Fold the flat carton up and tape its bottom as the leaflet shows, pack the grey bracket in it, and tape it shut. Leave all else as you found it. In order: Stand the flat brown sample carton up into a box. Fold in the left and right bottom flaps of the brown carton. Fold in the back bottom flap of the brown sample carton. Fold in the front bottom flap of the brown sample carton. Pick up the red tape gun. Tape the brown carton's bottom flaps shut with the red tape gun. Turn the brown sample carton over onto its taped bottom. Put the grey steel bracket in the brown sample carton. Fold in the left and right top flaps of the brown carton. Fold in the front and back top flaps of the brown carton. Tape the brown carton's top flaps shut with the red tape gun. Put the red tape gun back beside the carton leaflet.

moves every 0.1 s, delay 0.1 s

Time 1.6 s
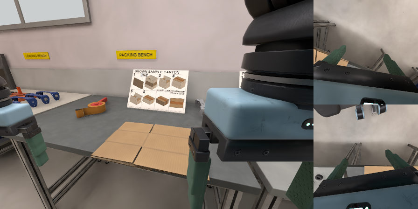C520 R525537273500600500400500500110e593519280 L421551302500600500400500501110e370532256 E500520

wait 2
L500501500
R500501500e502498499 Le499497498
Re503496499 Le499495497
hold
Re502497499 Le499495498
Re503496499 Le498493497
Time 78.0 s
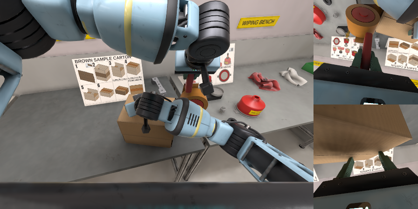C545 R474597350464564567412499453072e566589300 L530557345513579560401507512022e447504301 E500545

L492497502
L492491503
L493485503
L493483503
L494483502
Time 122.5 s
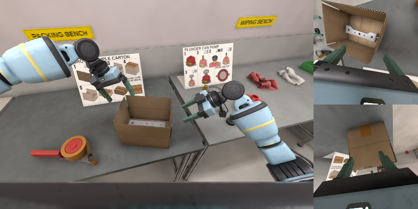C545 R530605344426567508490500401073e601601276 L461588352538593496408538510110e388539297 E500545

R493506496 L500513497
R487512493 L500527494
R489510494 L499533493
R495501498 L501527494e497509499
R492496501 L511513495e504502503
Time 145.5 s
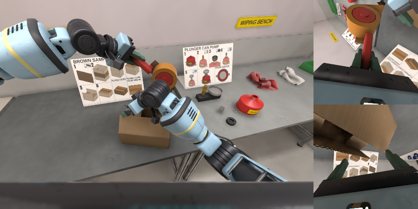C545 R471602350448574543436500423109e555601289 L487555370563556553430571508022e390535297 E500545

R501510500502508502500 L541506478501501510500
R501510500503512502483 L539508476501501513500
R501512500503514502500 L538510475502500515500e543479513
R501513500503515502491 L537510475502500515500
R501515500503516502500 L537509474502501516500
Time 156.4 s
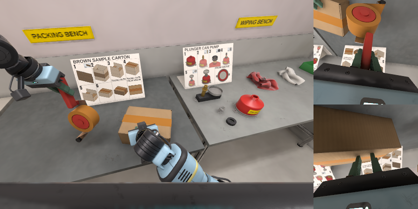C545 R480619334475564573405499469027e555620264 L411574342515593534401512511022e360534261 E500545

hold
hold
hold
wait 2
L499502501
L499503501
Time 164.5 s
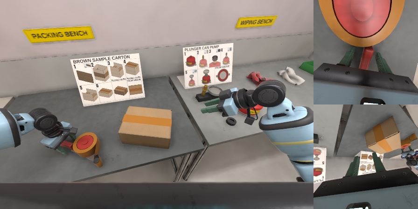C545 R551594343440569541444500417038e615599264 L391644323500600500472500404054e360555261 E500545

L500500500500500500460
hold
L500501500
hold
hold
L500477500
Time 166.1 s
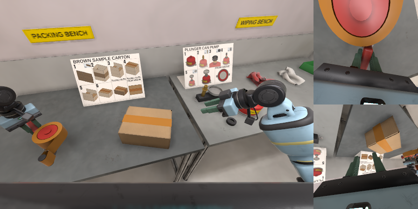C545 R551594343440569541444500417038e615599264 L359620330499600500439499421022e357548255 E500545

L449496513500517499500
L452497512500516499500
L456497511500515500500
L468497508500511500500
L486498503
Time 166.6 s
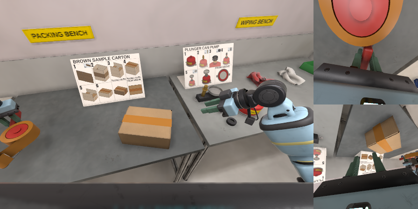C545 R551594343441569541444500417038e615599264 L333619337500600500418500443022e361550265 E500545

hold
hold
hold
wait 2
L502499499499500499500
hold
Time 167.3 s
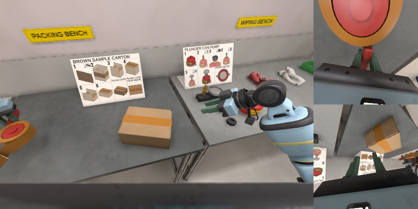C545 R551594343440569541444500417038e615599263 L331619337499600501417500445022e363550267 E500545

hold
L501499500499500499500
hold
B501502498
L501498499499500499500 B503508492
B507515483
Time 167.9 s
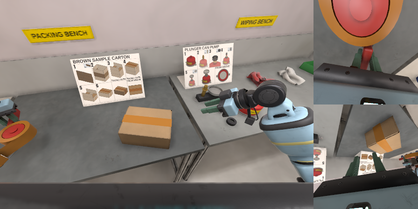C545 R551594343440569541444500417038e615599264 L331619337500600500417500445022e363550268 E500545

B510522476
B512528471
B513531468
B513530468
B511526472
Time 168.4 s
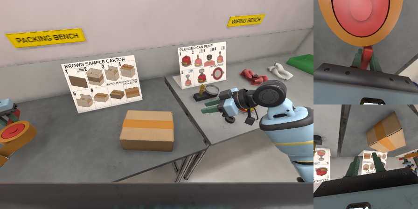C545 R551594343440569541444500417038e615599263 L331619337500600500417500445022e363550268 E500545

B509521477
B506515484
B503507493
hold
hold
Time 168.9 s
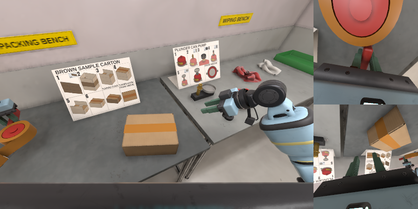C545 R552594343441569541444500417038e616599263 L331619337500600500417500445022e364550268 E500545

hold
L500499500
hold
hold
hold
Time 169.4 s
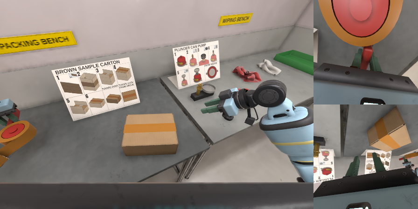C545 R551594343440569541444500417038e615599263 L331619337500600500417500445022e363550268 E500545

L500516499
L499533498
L499536498
L500528499
L501523499
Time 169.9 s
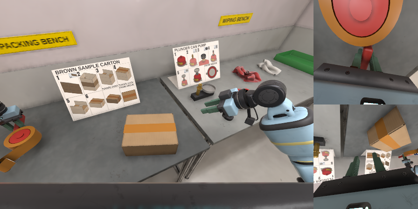C545 R551594343440569540444500417038e615599263 L331630337500600500417500445022e365556270 E500545

L501520499
L501518499
L501517499500500500533
L500510499
hold
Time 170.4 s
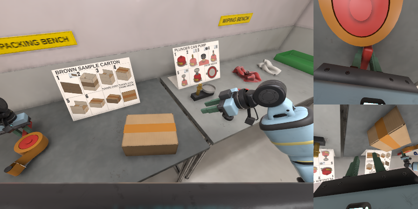C545 R551594343440569541444500417038e615599263 L331643337500600500417500445024e368562274 E500545

L501500499
hold
hold
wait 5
L499499500
hold
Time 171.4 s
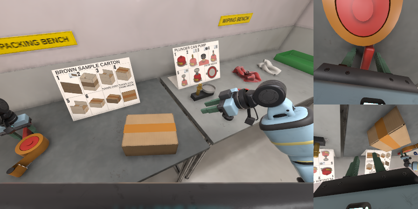C545 R551594343440569541444500417038e615599264 L331643336500600500417500445055e369563274 E500545

hold
hold
L500477500
L500454500
L499444500e486470485
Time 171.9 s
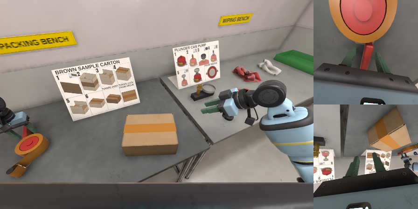C545 R551594343440569541444500417038e615599263 L330636336500600500417500445055e367561273 E500545

L500447500e491474489
L500447500e493478491
L500447500
L500447500
L500450500
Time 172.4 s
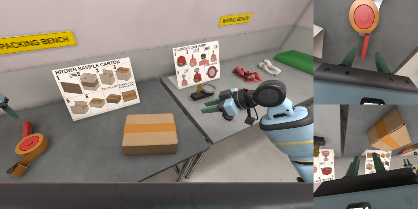C545 R551594343440569541444500417038e615599264 L330606336500600500417500445055e362547266 E500545

L501469500
hold
hold
hold
hold
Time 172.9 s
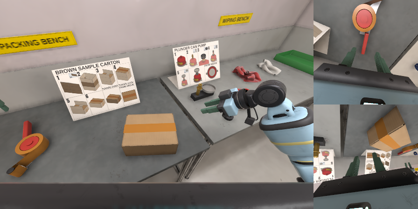C545 R551594343440569541444500417038e615599264 L330596336500600500417500445055e361543266 E500545

hold
hold
hold
hold
hold
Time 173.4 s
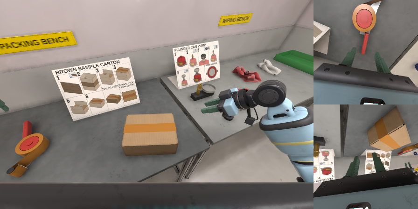C545 R551594343440569541444500417038e615599264 L330596336500600500417500445055e361543266 E500545

hold
hold
hold
hold
hold
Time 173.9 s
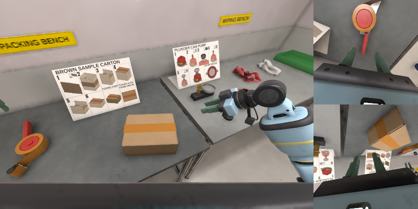C545 R551594343440569541444500417038e615599264 L330596336500600500417500445055e361543266 E500545

done
